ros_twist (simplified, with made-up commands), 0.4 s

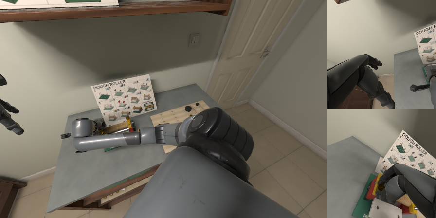R 613 -111 133, 1 2 -100, 78 -62 -1, 16, tips 17 31 123, 25 63 125, 6 63 125, -13 41 58. L 605 58 430, 0 0 -100, -100 0 0, 96, tips 17 13 122, 29 -106 123, 6 -107 125, -18 -107 121. Base. Head -53 47. Camera 99 -63 710, 41 -54 -73, -80 -61 0

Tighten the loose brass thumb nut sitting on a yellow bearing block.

right_twist: {linear: {x: 0.001, y: 0.000, z: -0.001}, angular: {x: 0.00, y: 0.01, z: -1.34}}
right_gripper: {position: 0.001}
right_thumb: {thumb_x: 0.000, thumb_y: 0.000, thumb_z: 0.000}
right_index: {index_x: 0.000, index_y: 0.000, index_z: 0.000}
right_middle: {middle_x: 0.000, middle_y: 0.000, middle_z: 0.000}
right_ring: {ring_x: 0.000, ring_y: 0.000, ring_z: 0.000}
left_twist: {linear: {x: 0.000, y: 0.000, z: 0.000}, angular: {x: 0.00, y: 0.00, z: 0.00}}
left_gripper: {position: 0.096}
left_thumb: {thumb_x: 0.000, thumb_y: 0.000, thumb_z: 0.000}
left_index: {index_x: 0.000, index_y: 0.000, index_z: 0.000}
left_middle: {middle_x: 0.000, middle_y: 0.000, middle_z: 0.000}
left_ring: {ring_x: 0.000, ring_y: 0.000, ring_z: 0.000}
cmd_vel: {linear: {x: 0.000, y: 0.000}, angular: {z: 0.000}}
head: {pan: 0.00, tilt: 0.00}
